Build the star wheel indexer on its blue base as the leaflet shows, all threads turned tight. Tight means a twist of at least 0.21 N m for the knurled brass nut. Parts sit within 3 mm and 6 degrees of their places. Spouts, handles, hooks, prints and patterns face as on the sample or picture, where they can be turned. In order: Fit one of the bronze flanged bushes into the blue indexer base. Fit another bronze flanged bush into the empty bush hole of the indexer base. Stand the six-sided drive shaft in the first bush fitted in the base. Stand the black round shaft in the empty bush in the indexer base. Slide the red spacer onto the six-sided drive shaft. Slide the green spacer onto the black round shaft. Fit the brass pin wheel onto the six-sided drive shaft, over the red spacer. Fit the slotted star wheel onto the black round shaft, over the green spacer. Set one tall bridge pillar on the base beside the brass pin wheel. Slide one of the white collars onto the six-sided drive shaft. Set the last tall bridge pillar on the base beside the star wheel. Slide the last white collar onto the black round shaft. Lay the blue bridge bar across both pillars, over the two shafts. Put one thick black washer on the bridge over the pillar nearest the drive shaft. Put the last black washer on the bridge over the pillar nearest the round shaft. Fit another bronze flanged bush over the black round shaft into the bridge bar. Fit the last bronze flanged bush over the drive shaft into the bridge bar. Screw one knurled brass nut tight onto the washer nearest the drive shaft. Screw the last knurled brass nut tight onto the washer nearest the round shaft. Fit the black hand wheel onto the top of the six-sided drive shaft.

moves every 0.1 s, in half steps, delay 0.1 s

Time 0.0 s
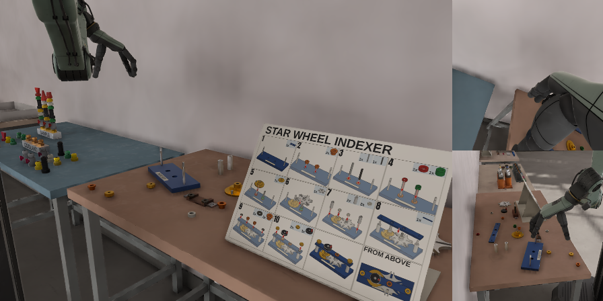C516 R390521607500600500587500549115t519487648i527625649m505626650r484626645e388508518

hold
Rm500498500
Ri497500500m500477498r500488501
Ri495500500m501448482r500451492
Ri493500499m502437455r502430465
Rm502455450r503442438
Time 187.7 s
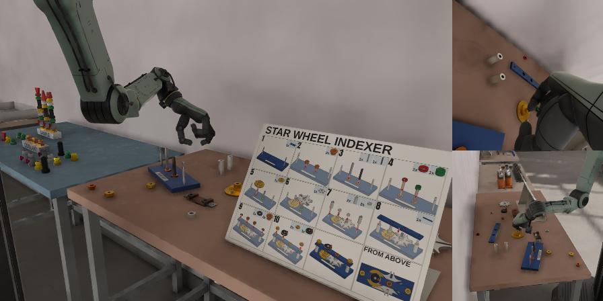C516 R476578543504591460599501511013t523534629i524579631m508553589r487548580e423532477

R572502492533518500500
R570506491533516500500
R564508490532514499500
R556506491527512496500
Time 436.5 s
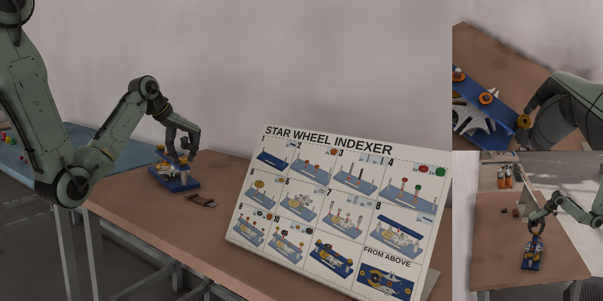C516 R465584526500600500585500552018t519530649i520580650m508553580r487550572e404575446

R502502497r500499505
R509504479m500499504r500499504
R516504468m500500502
R515502491m500501502
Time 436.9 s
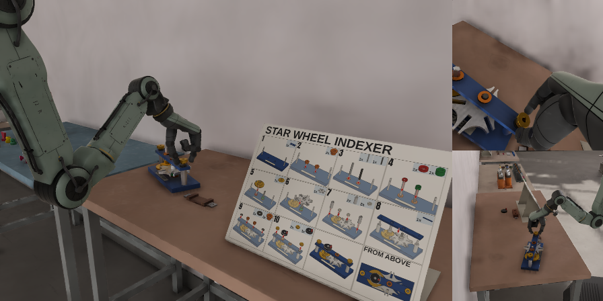C516 R466584524500600500585500552015t520531649i520581650m508550585r487549579e404575443

R508500527500498500500m500501502
R483500551500496500500m500501502
R460500553500496500500m500501502r500500501
R457500529500496500500t505506500
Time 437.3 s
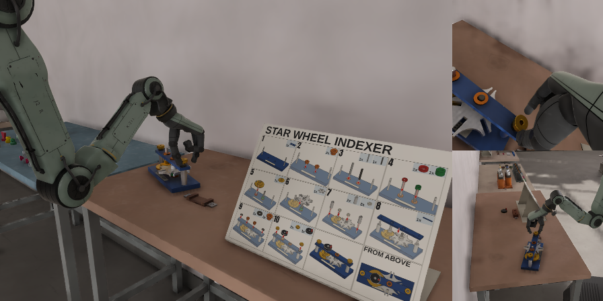C516 R465584529500600500584500554021t516526649i520581650m508551588r487549579e405574448

R467500492500496500500m500501502
R493500457500496500500
R521500439500496500500
R543500449500496500500
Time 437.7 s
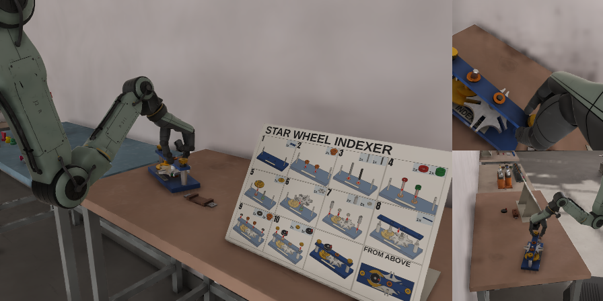C516 R460584527500600500583500556015t520532649i520582650m508552590r487549580e403575444

R547502469499496502500t500499500i500491499
R531500508i500495499
R507500543500498500500i500499500
R476500558500496500500
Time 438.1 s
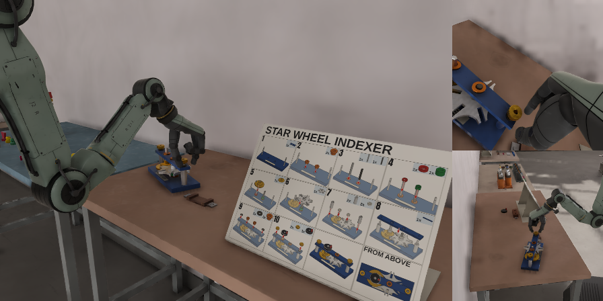C516 R468584522499600500581500558015t520532649i520580650m508552590r487549580e405575443

R454500551500496500500i500501500
R455498525501496498500t506506500
R466500490
R497500457500496500500t500501500
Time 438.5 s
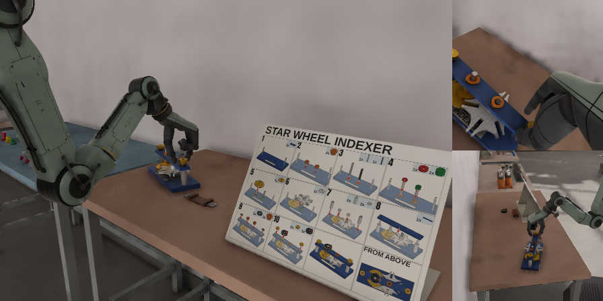C516 R461584531500600500579500561017t519530649i520580650m508552590r487549580e404574447

R527498441
R546500451500496500500
R549502473499496502500i500492499
R528500511
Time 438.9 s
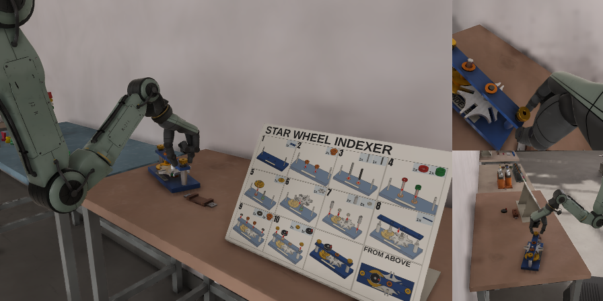C516 R466584521500600500577500563017t520531649i520582650m508552590r487549580e404575441

R503500543500498500500i500499500
R473500556500496500500
R452500547500496500500
R452500521501496498500t506506499
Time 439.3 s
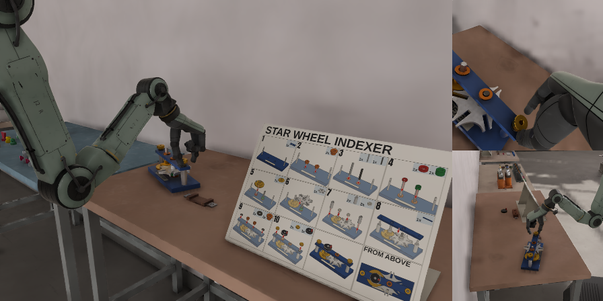C516 R466584528499600500576501565021t514526649i520580650m508552590r487549580e406574446

R467500488501496498500t503505499
R500500457500496500500t501501500
R530500443
R549500455500496500500
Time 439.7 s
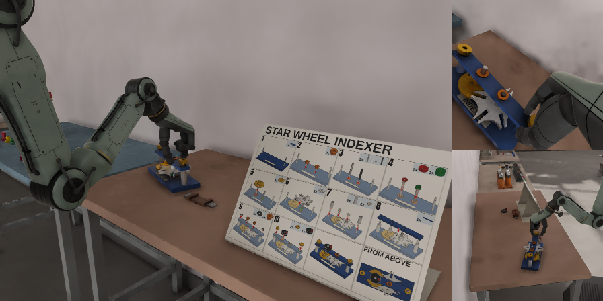C516 R460584527500600500574500568015t520532649i521581650m508552590r487549580e403575443

R550502475
R529500514500498500500i500495499
R500500543500496500500i500499500
R469498554
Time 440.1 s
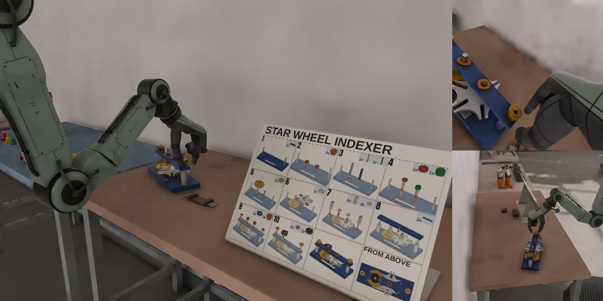C516 R469584522500600500572500569016t520531649i520581650m508552590r487549580e406575443

R449498545500496500500
R450498518t505506499
R469500485500496500500
R503500459
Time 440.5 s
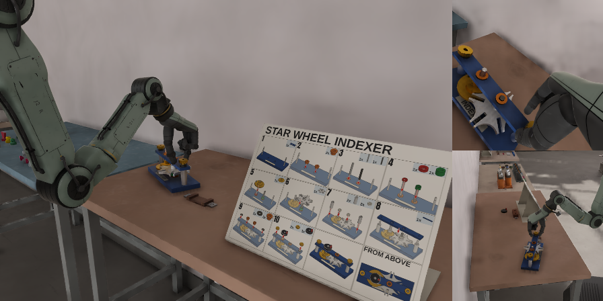C516 R460584531500600500570500571017t519531649i520581650m508552590r487549580e405575445

R534500445502496501500
R551500459500496500500
R552502479
R529500514500498500500i500495499
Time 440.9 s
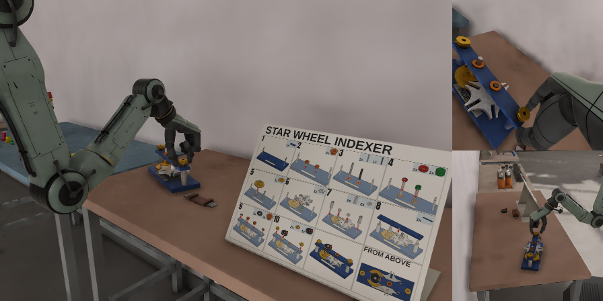C516 R467584522500600500568500574016t520532648i520582651m508552590r487549580e405575441

R497500544500496500500i500499499
R464500551498496499500
R445498540500496500500
R450500515503496499500t506506500
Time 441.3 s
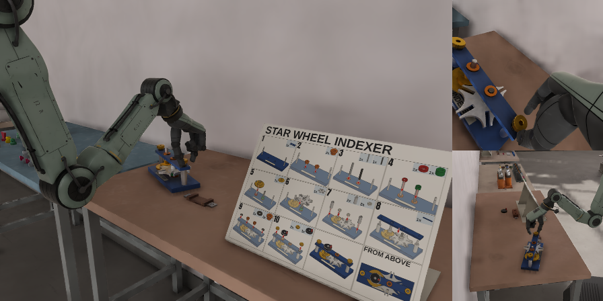C516 R464584529500600499565501576021t516526649i521580650m508552590r487549580e406574445

R470500483500496500500
R506500458500496500500t500501500
R537500448502496501500
R555500464
